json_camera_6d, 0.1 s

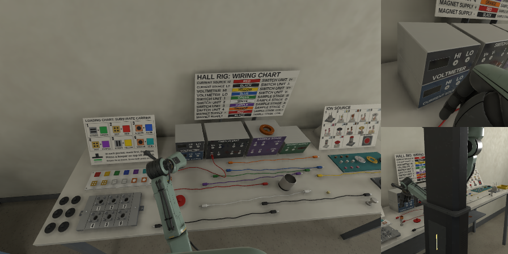R -99 209 854, -23 51 83, 76 -44 48, 11, tips 19 35 149, 21 78 150, 8 52 90, -13 48 79. Base. Head 86 42. Camera 841, 0 -74 -67
{"arm": {"position": [-0.099, 0.209, 0.854], "rotation": [-0.611, -0.739, 0.284, 0.758, -0.442, 0.480], "gripper": 0.011, "thumb": [0.019, 0.035, 0.149], "index": [0.021, 0.078, 0.150], "middle": [0.008, 0.052, 0.090], "ring": [-0.013, 0.048, 0.079]}, "base": [0.000, 0.000, 0.000], "head": [1.500, 0.732]}

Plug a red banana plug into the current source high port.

{"arm": {"position": [-0.114, 0.215, 0.854], "rotation": [-0.484, -0.824, 0.295, 0.846, -0.355, 0.397], "gripper": 0.011, "thumb": [0.019, 0.035, 0.149], "index": [0.021, 0.077, 0.150], "middle": [0.007, 0.052, 0.089], "ring": [-0.013, 0.048, 0.080]}, "base": [0.000, 0.000, 0.000], "head": [1.499, 0.732]}
